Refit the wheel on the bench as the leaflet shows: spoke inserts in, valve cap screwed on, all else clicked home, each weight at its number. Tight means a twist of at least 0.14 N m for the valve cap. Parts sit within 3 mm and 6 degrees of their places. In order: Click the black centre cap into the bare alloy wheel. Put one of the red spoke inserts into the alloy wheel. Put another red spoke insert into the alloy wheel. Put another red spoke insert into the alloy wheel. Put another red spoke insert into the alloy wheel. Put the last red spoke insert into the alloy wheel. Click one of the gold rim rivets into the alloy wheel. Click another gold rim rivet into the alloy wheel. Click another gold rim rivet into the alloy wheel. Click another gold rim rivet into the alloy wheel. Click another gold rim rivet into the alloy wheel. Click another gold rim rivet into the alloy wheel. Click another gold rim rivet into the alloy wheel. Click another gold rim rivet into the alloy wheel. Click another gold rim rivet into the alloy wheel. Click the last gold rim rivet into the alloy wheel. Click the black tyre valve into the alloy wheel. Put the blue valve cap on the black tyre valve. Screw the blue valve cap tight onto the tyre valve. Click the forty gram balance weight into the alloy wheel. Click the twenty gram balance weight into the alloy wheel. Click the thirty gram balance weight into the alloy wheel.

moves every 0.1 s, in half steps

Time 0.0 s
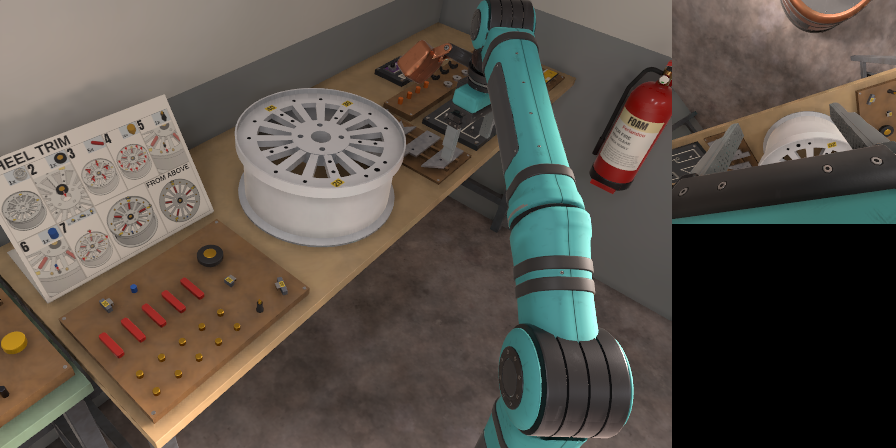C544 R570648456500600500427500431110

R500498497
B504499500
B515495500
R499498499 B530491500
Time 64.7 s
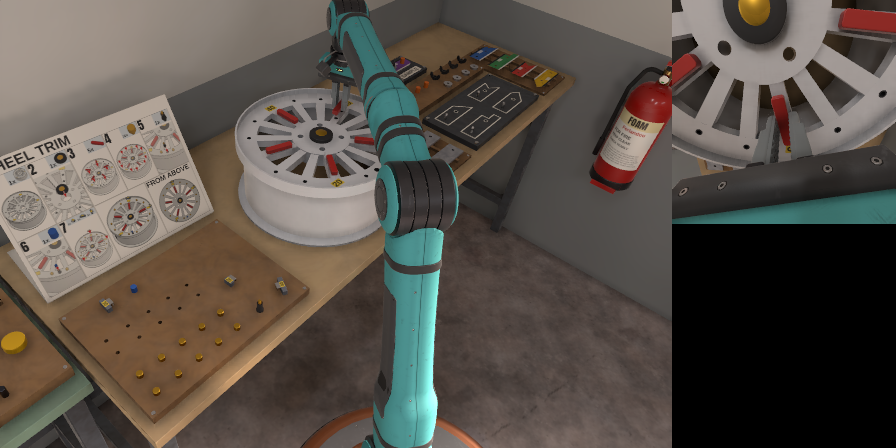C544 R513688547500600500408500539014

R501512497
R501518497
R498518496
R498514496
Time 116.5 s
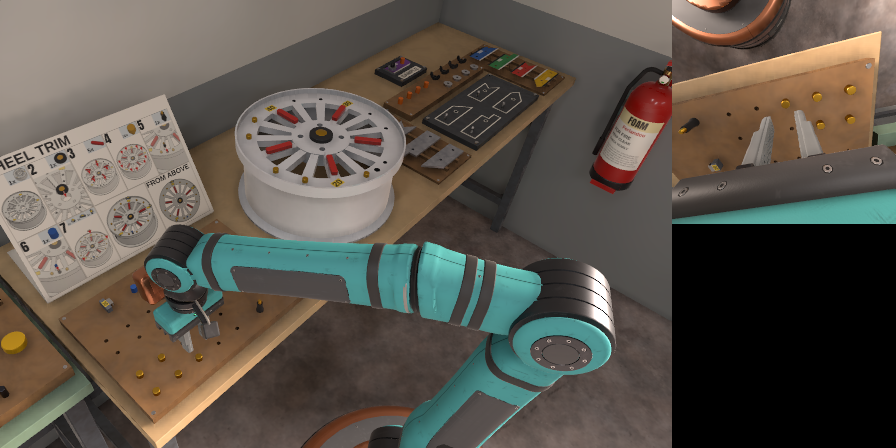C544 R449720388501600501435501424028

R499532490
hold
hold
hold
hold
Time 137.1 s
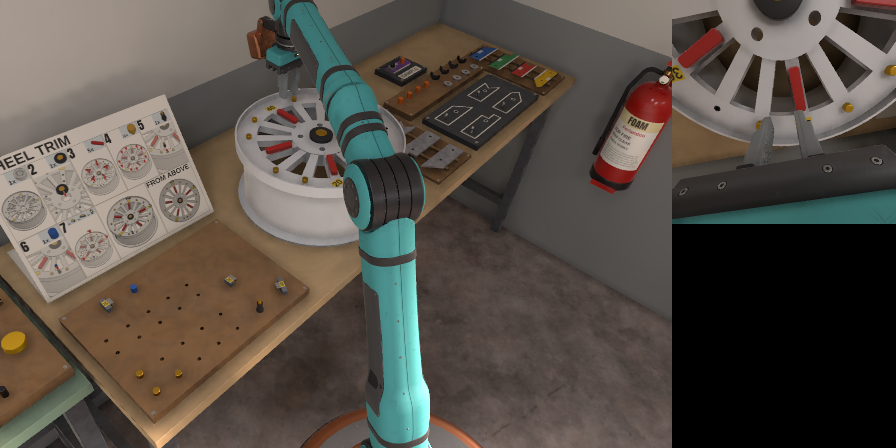C544 R480681544500600500435500424028

R465478348
R464490347
R465496346
R465502346
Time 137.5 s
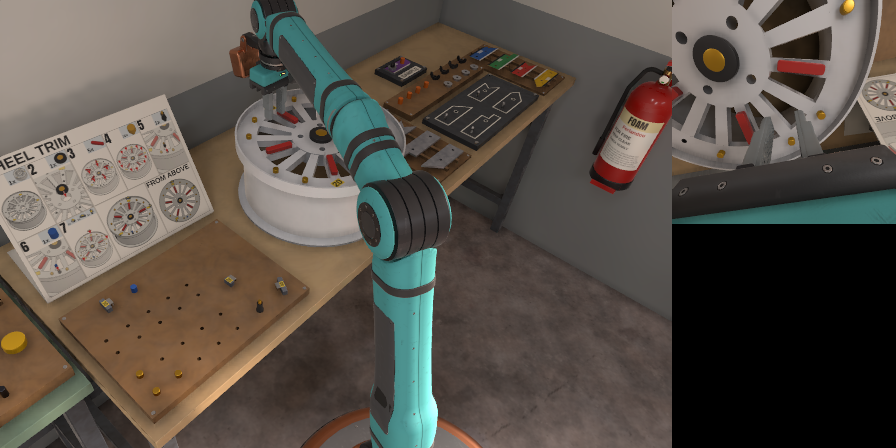C544 R473680517500600501435501424028

R465504346
R465508346
R465510346
R465514346
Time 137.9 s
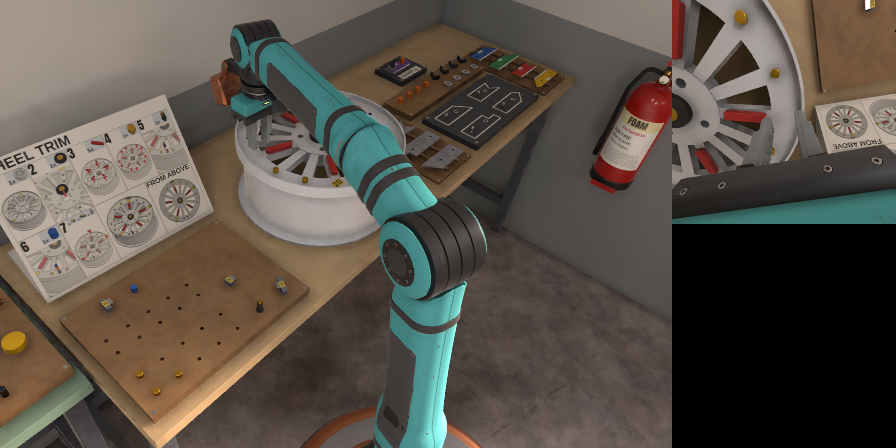C544 R467682489500600501435501424028

R465516346
R463520347
R465522348
R465524348
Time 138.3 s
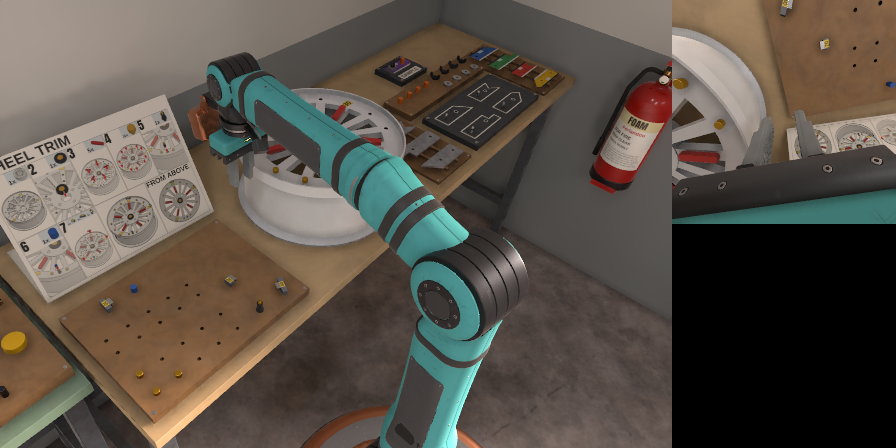C544 R461686462500600501435501424028

R465526348
R465530348
R466534350
R466536350
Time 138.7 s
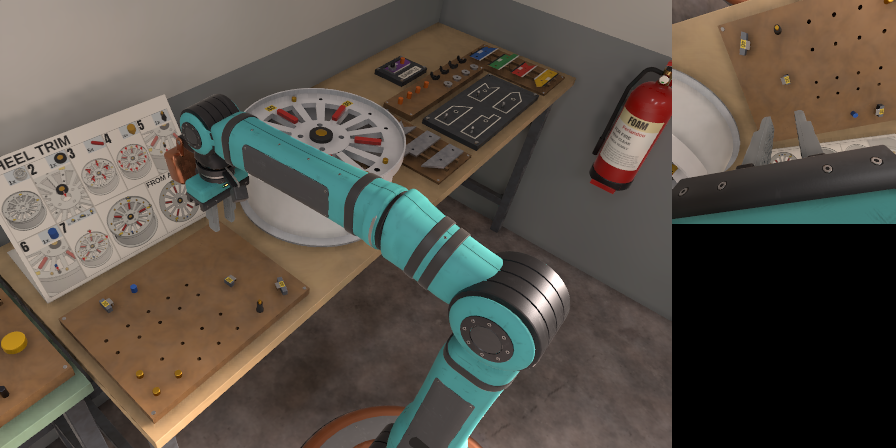C544 R454692435500600501435501424028

R466538353
R466542353
R467548354
R466554356
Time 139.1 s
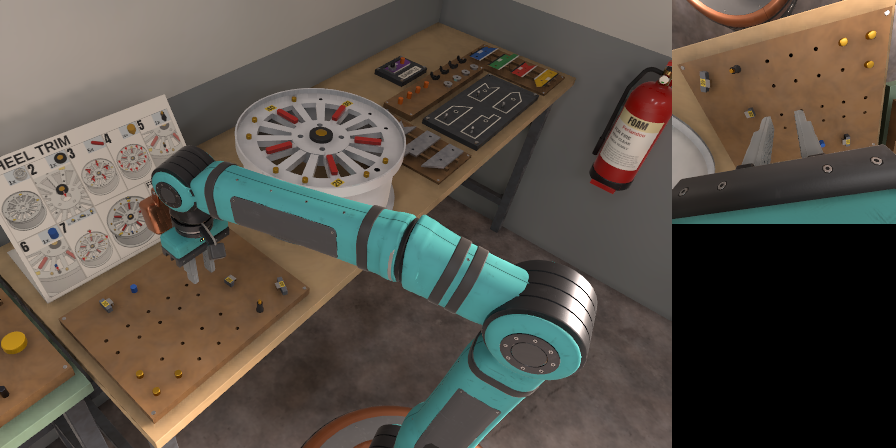C544 R448700409500600501435501424028

R467558360
R468566367
R471572377
R478576400
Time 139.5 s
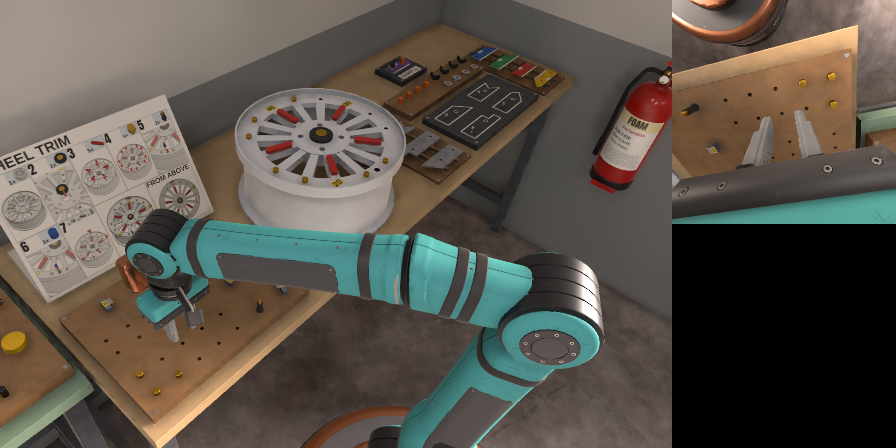C544 R443712386500600501435501424028

R483574425
R489564454
R493550474
R497530490
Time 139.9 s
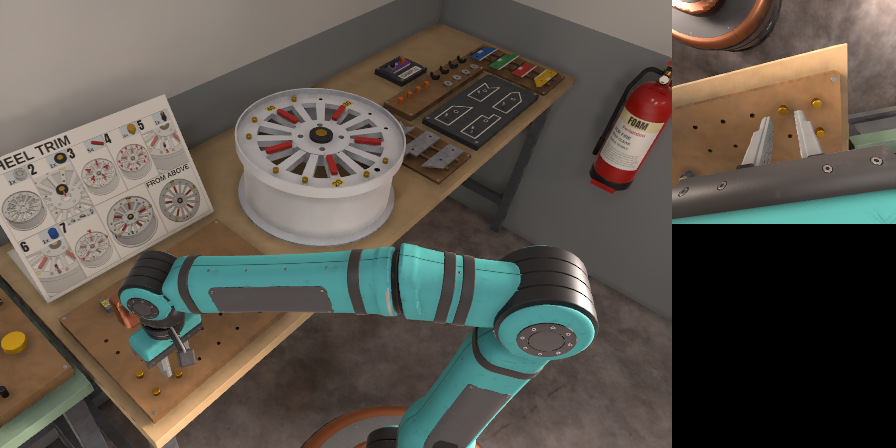C544 R441724378500600501435501424028

hold
hold
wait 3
R503498500
R504500502
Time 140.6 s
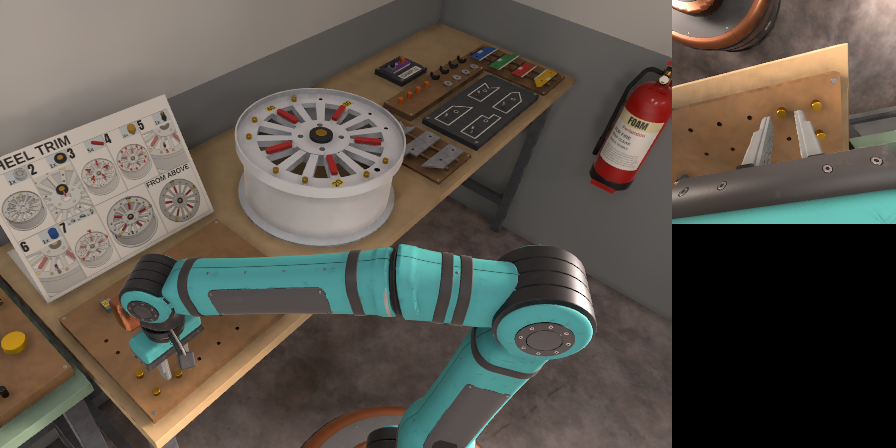C544 R440725378500600501435500424028

hold
hold
hold
R503512500
R504524502
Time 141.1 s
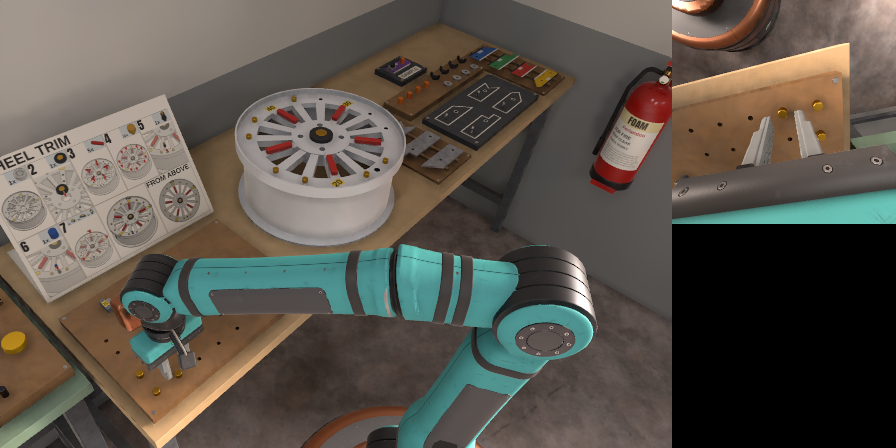C544 R441725378500600501435500424028

R504530502
R503524500
R503514500
R503504500500500500472
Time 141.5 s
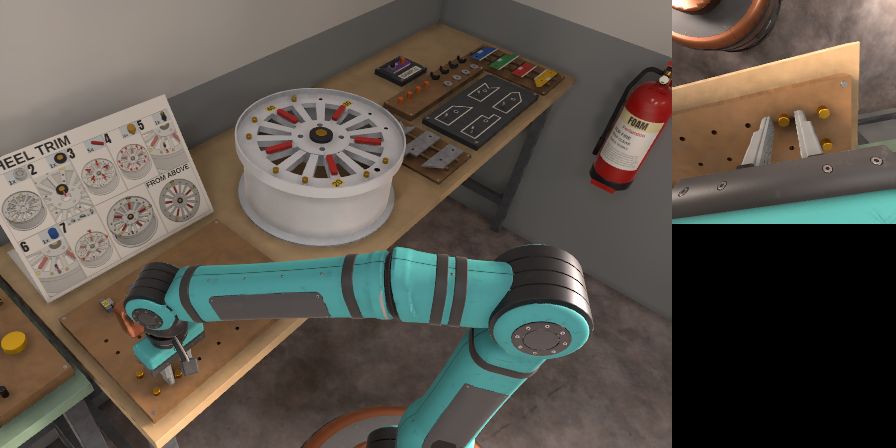C544 R441730378500600500435500424028

hold
hold
R502498499
R502496499
R502486499
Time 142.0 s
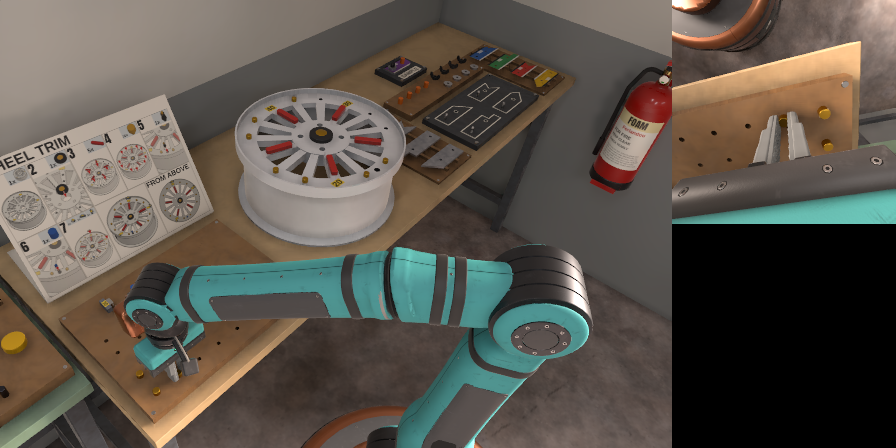C544 R441730378500600500435500424011

R504472502
R513454515
R524438534
R543426563
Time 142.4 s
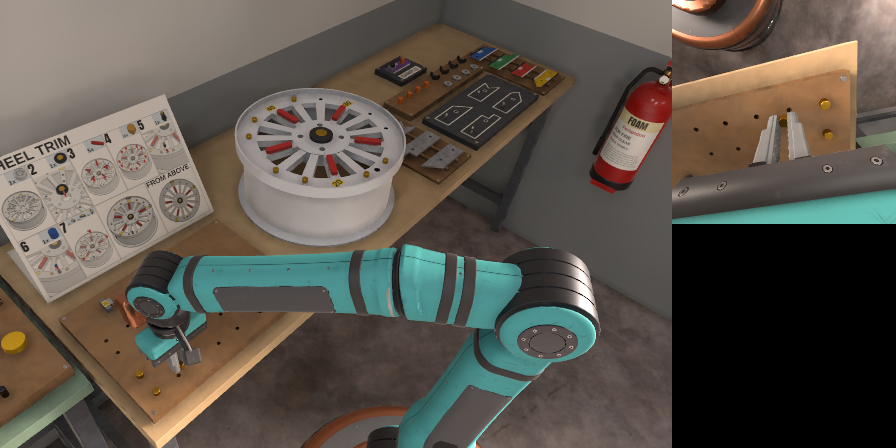C544 R443724381500600500435500424011

R560420588
R573422606
R578424615
R582430620
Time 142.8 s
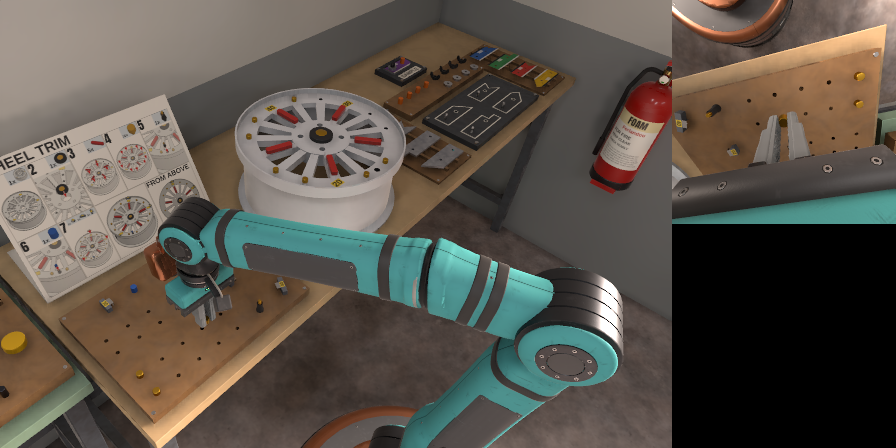C544 R454710398499600499435499424011

R581434622
R583438624
R583438624
R584442626
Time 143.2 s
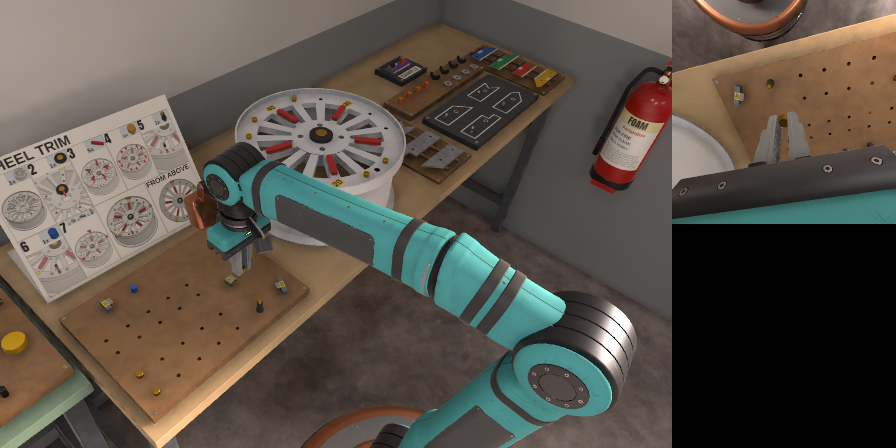C544 R468699420499600499435499424011

R584444626
R585446627
R585448627
R587452629
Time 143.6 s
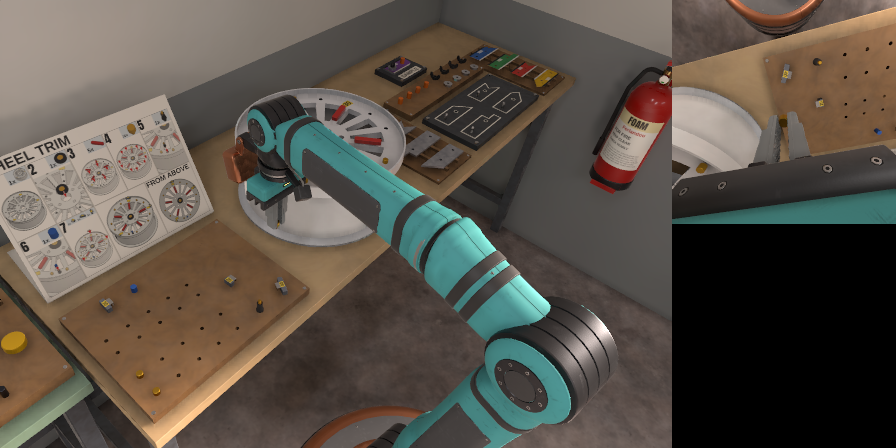C544 R483689443499600499435499424011

R587454629
R588456630
R586456631
R586460631
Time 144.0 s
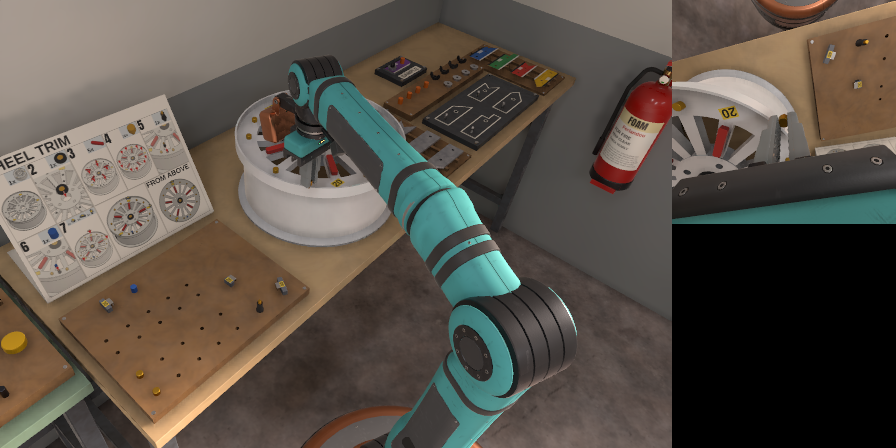C544 R498681466499600500435499424011

R586464631
R589468632
R589472632
R589476632
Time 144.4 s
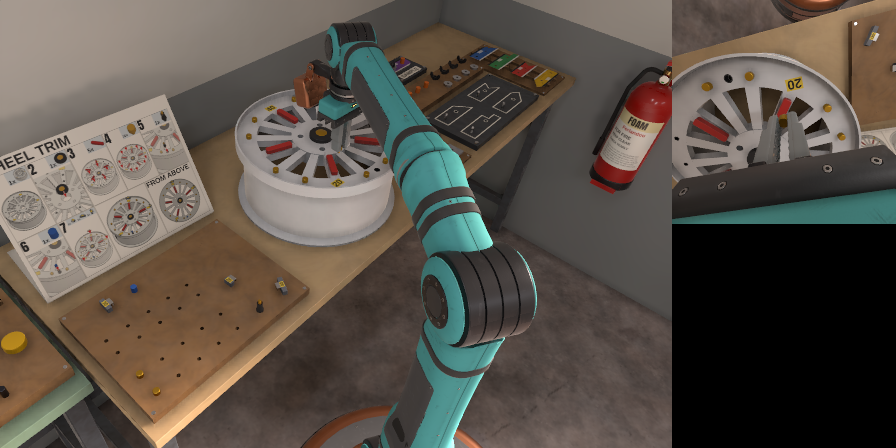C544 R514675489499600500435499424011

R588482633
R589490634
R588500633
R585514630
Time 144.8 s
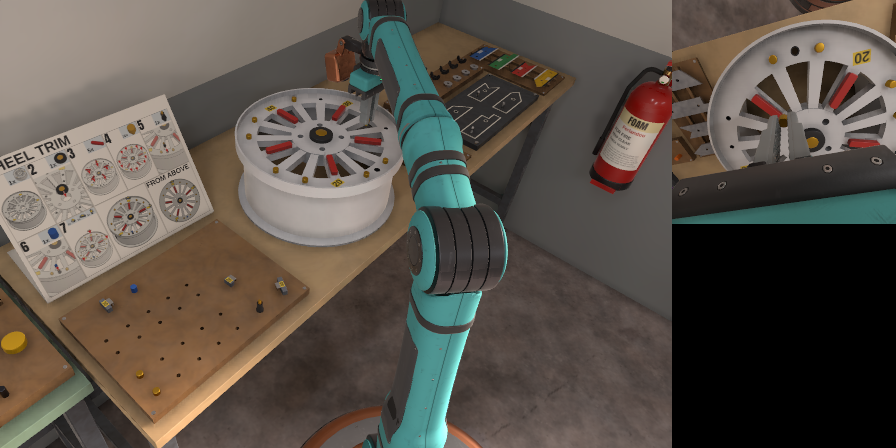C544 R529673513499600500435499424011

R580530621
R565550597
R548562572
R528562542
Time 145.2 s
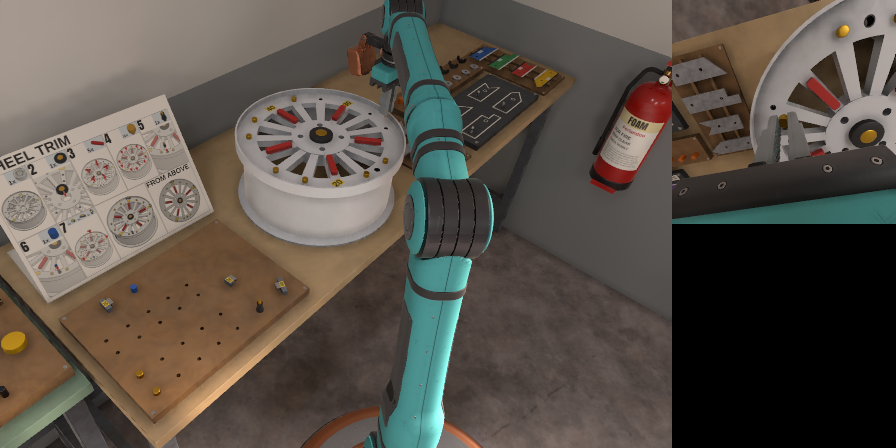C544 R542680532499600500435499424011

R515552521
R505532506502500499500
hold
hold
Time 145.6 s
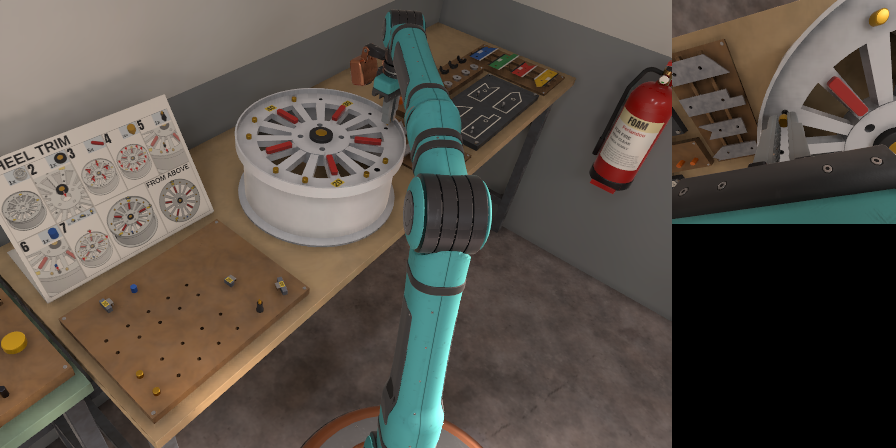C544 R544688535500600500435500424011

R499498498
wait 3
R499496496
hold
R499496496
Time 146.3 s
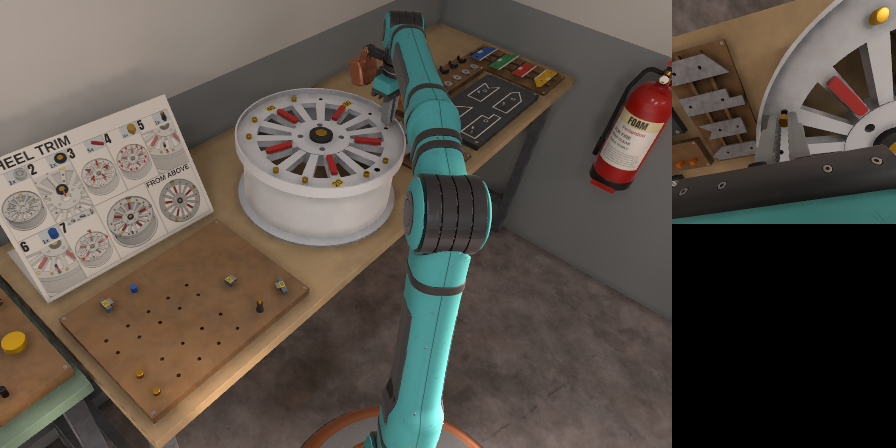C544 R543688535500600500435500424011

R499496496
hold
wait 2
R500506497
R500514497
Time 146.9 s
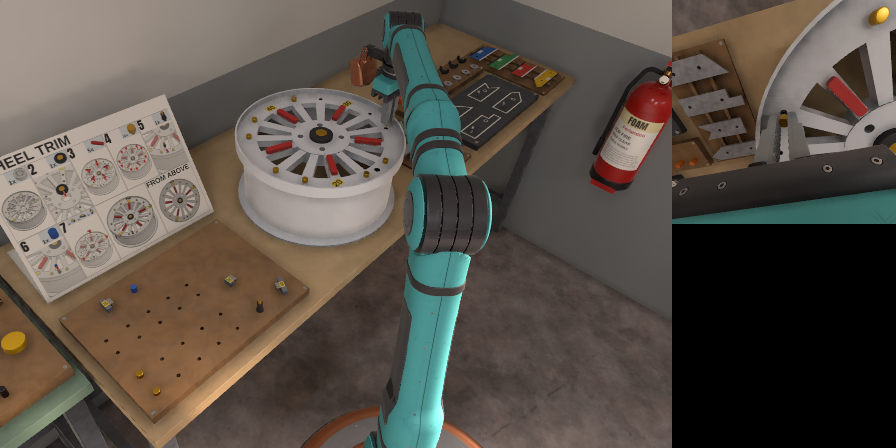C544 R543689535500600500435500424011

R500522497
R500526497
R500526497
R500522497
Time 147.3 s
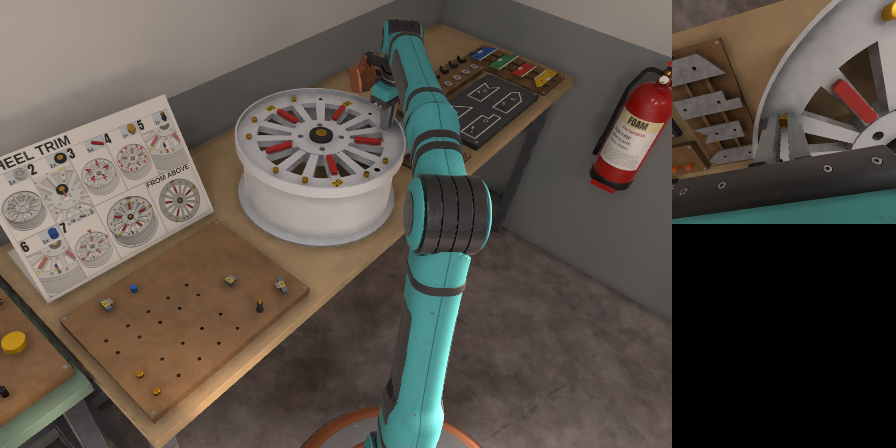C544 R543693535500600501435500424011

R500516497
R500516497
R500510497
R500502497
R500496497
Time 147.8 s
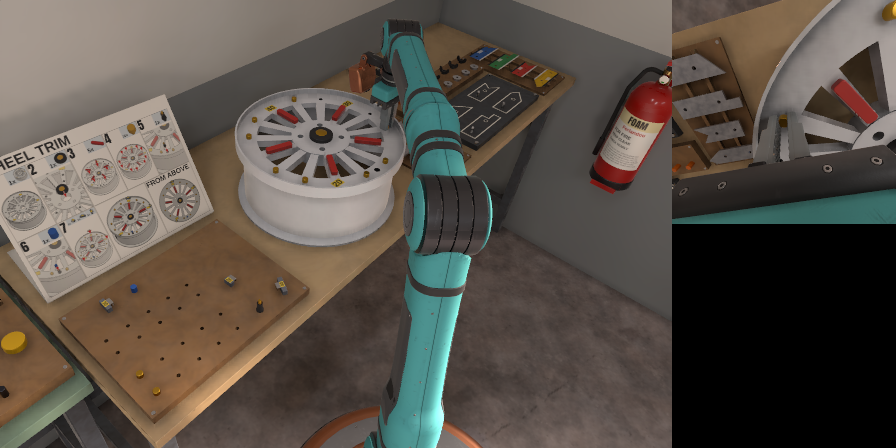C544 R543693535500600500435500424011

R500490497
hold
hold
hold
R500492497500500500517
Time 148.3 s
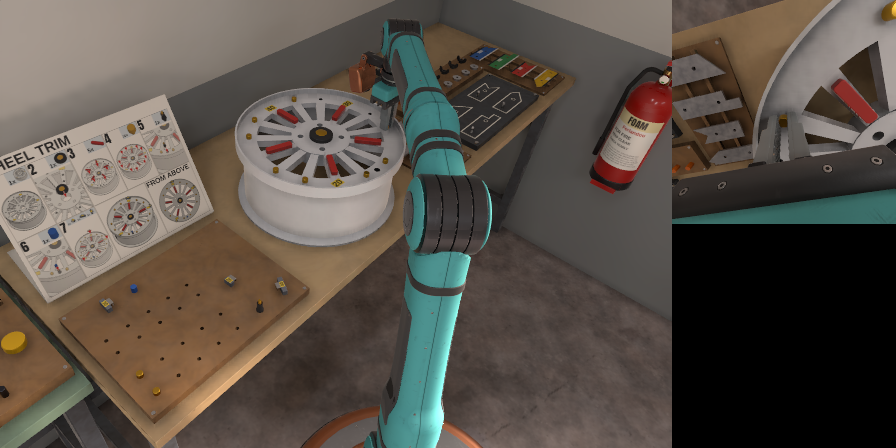C544 R543693535500600500435500424011

R500494497
hold
R499496498
R500484497
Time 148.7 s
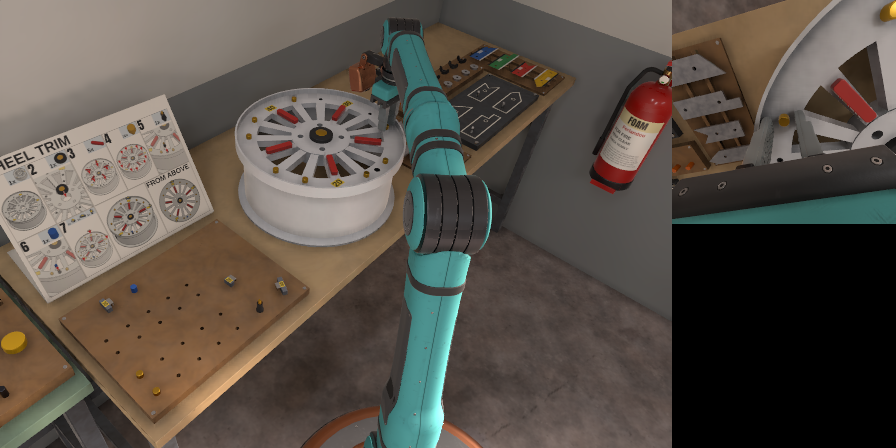C544 R543692535500600500435500424028

R498472494
R487456479
R469444458
R445444423
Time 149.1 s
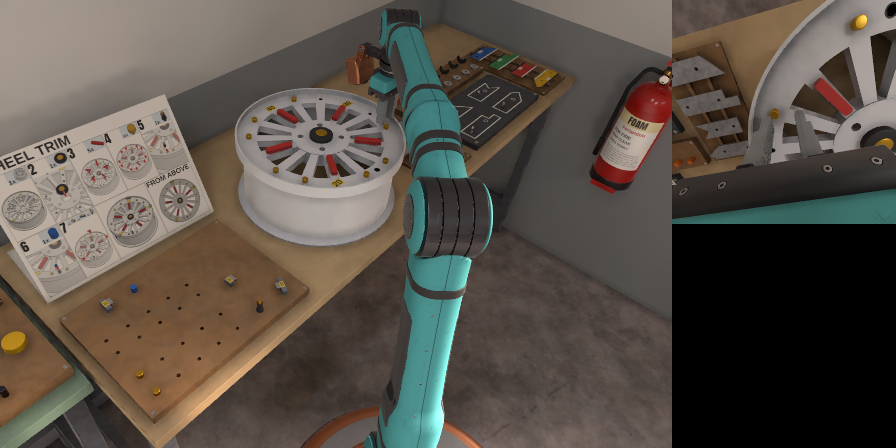C544 R540684531500600500435500424028

R423454395
R409468375
R404480369
R402490368
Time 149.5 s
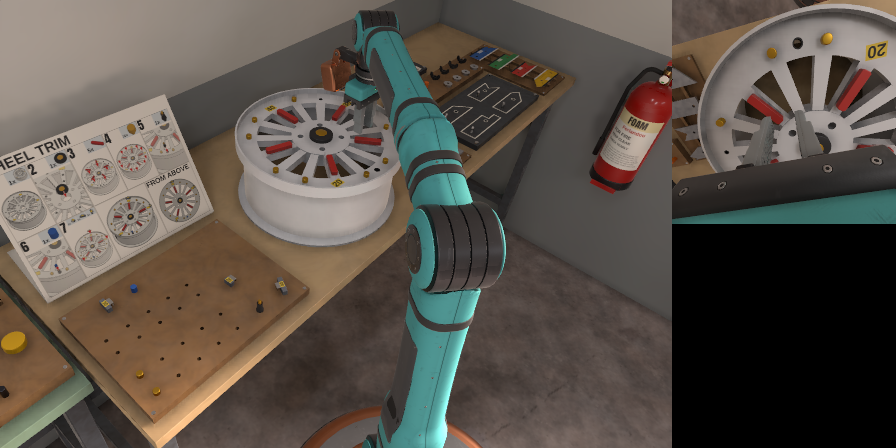C544 R524679509501600500435501424028

R401496366
R401502366
R401506366
R401510366
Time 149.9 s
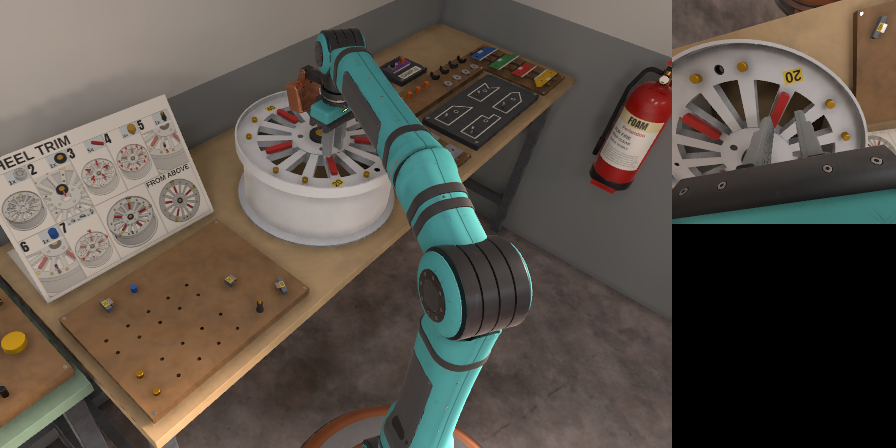C544 R506680486501600500435501424028

R401512366
R401516366
R400518367
R400522367
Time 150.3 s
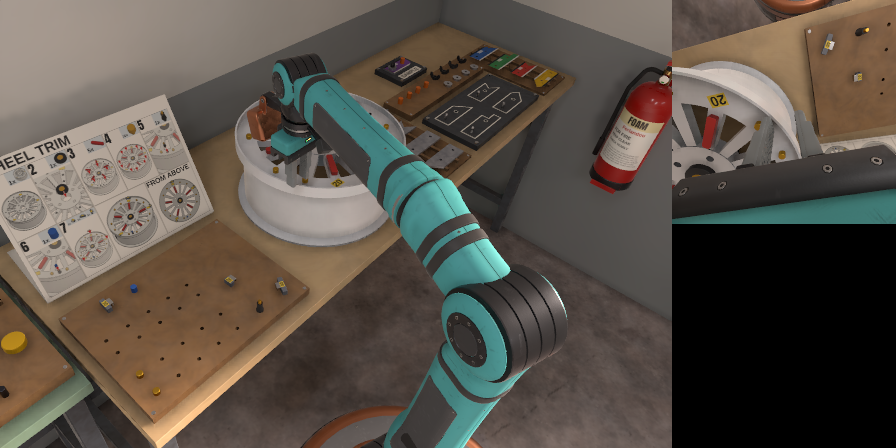C544 R488683462501600501435501424028

R401522369
R402526368
R404528369
R404530369
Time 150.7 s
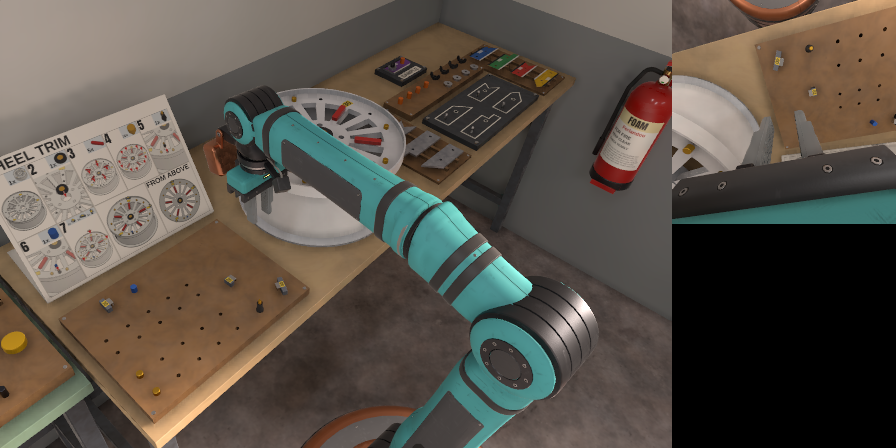C544 R471688439501600501435501424028

R402532370
R402538371
R402540370
R405544371
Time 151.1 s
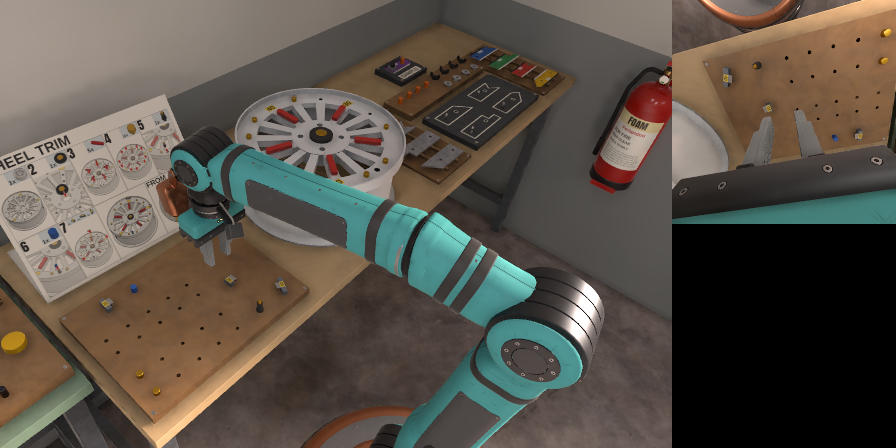C544 R453695416501600501435502424028

R405548374
R406554375
R407560377
R411568381
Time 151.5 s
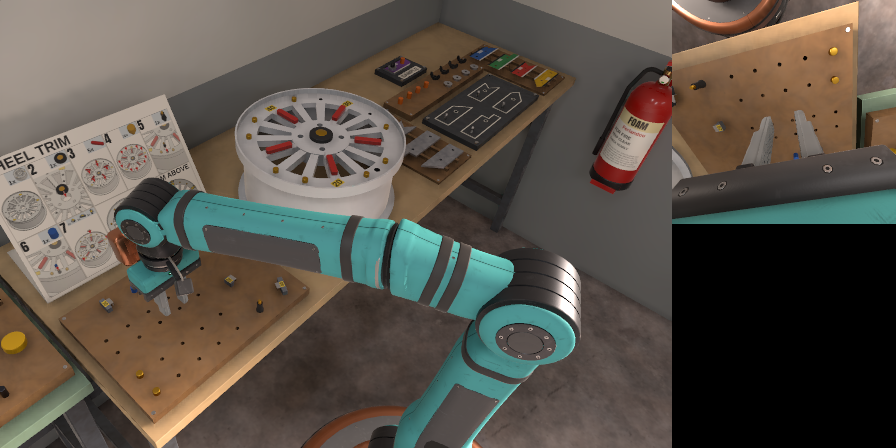C544 R437705394501600501435502424028

R418574389
R432578408
R447578429
R468568456
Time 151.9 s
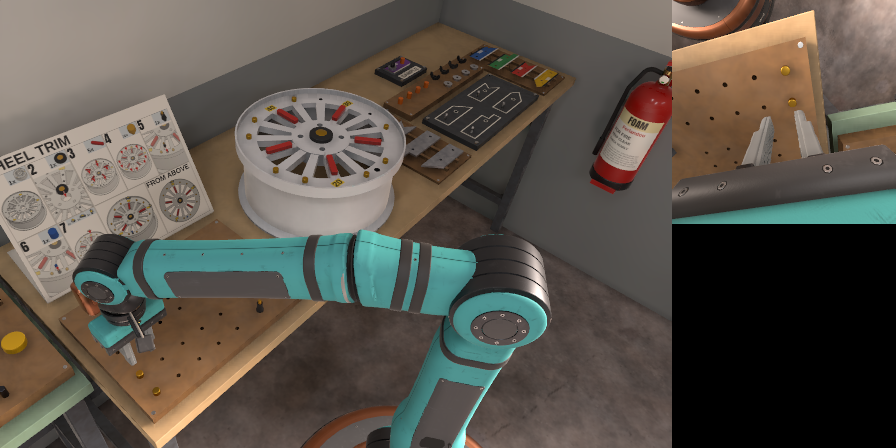C544 R425719379501600501435501424028

R482554476
R494532490
R499514496
hold
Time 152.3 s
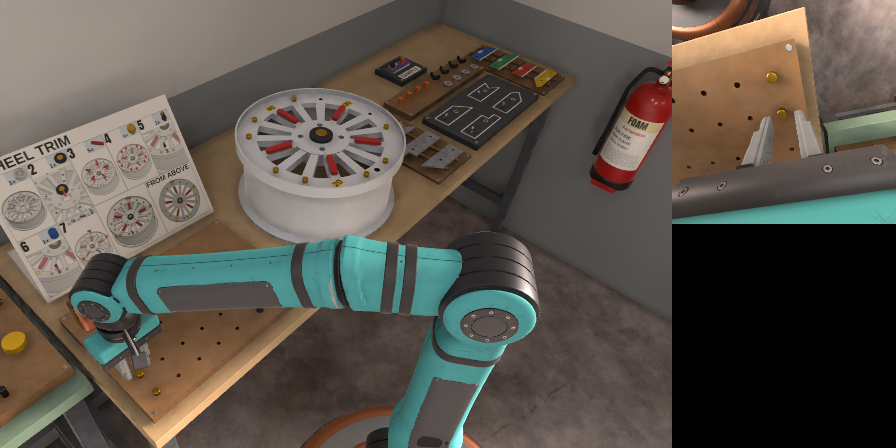C544 R423725376501600500435501424028

hold
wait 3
R504498502
R505498503
hold
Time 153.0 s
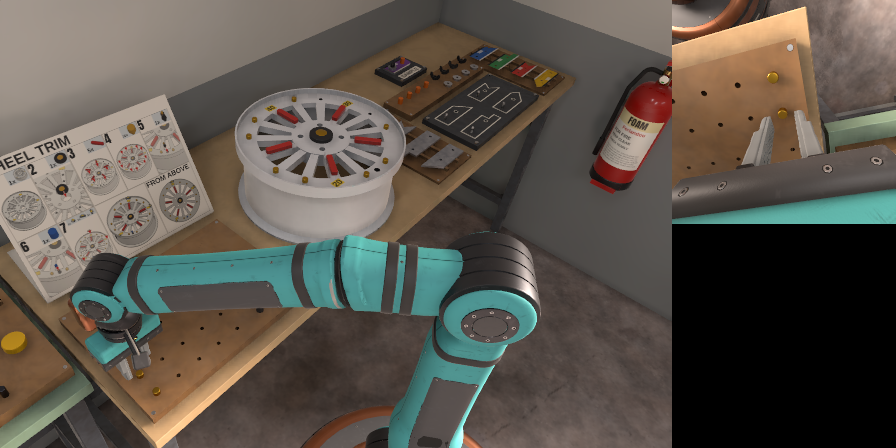C544 R424725377501600500435501424028

hold
hold
R503512500
R503526500
R504532502
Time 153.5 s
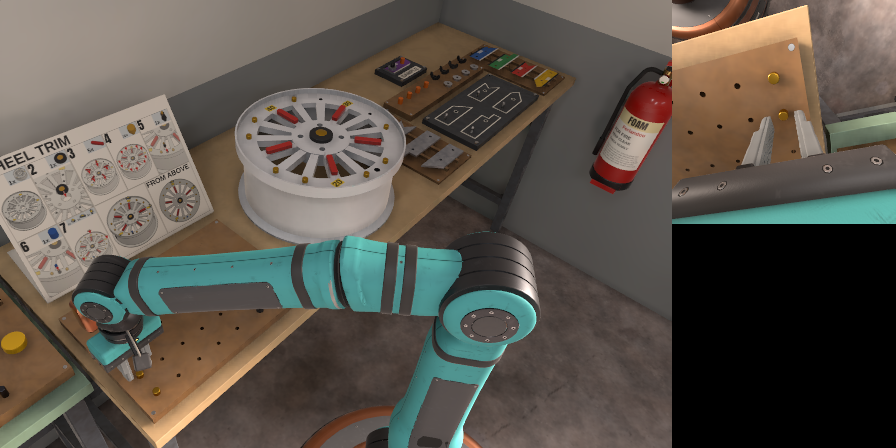C544 R424727377501600500435501424028

R503524503
R503512500
R503504500501500502472
hold
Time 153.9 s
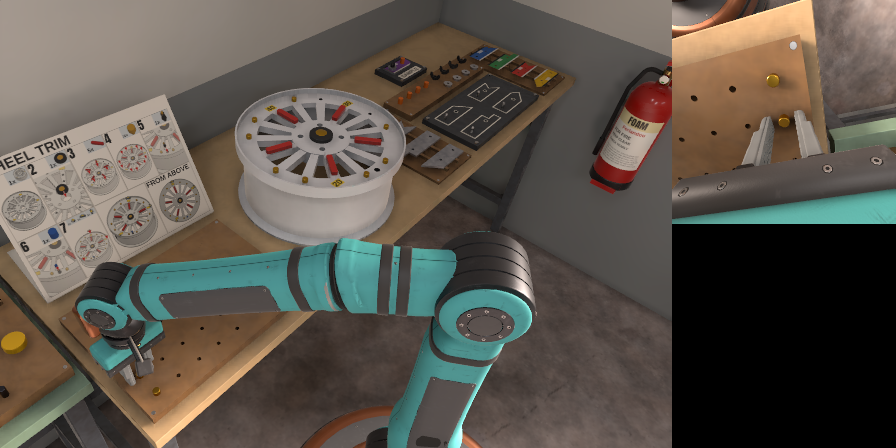C544 R424731377501600500435501424022

R503498500
hold
R502496499
R502484499
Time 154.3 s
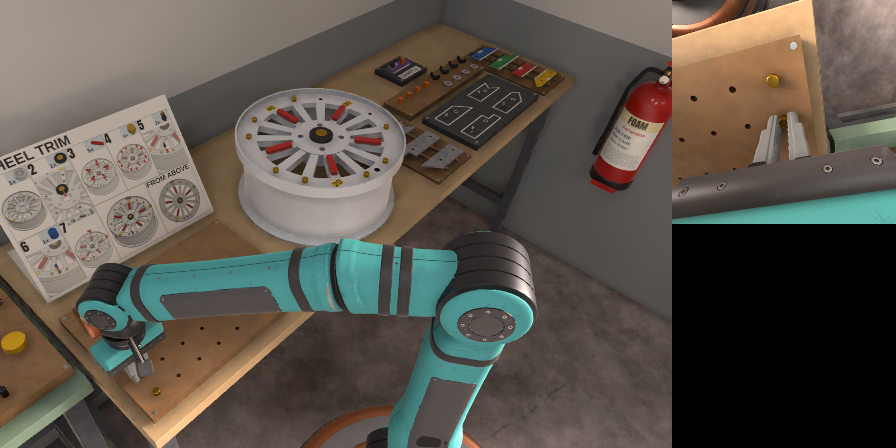C544 R424730377500600501435501424011

R503470503
R510454518
R518440540
R533428572
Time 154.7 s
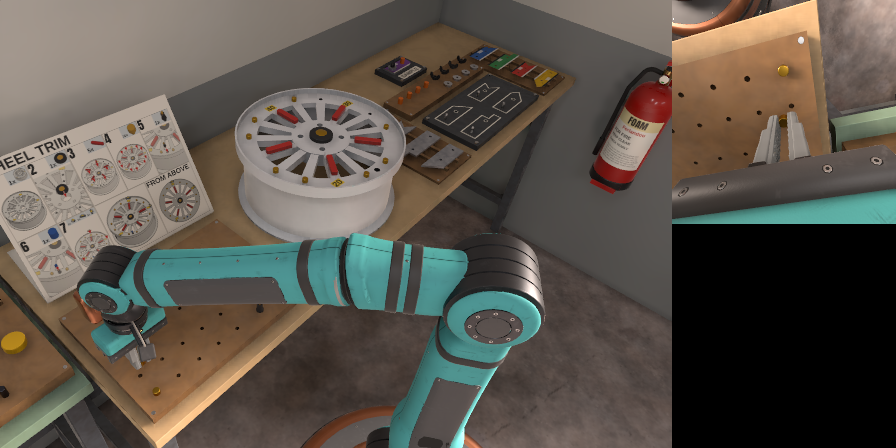C544 R425722381500600501435500424011

R543424600
R553424620500500500500
R557428631
R559432634
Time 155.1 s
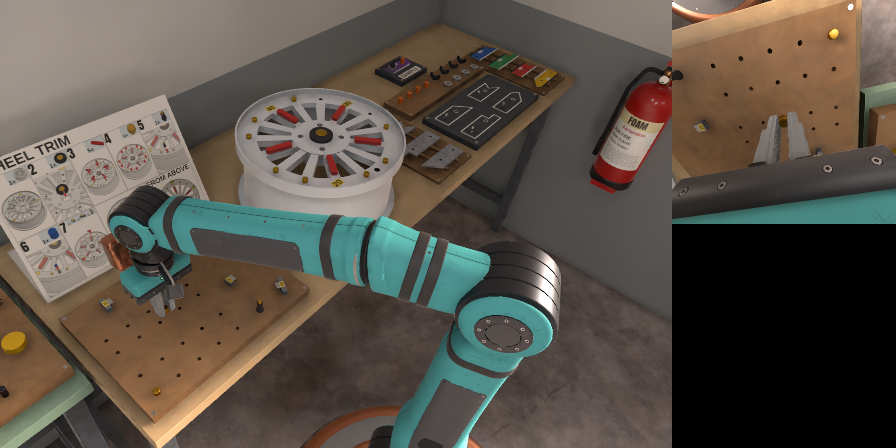C544 R434709403500600499435499424011

R559436636
R559438636
R560442638
R560444638
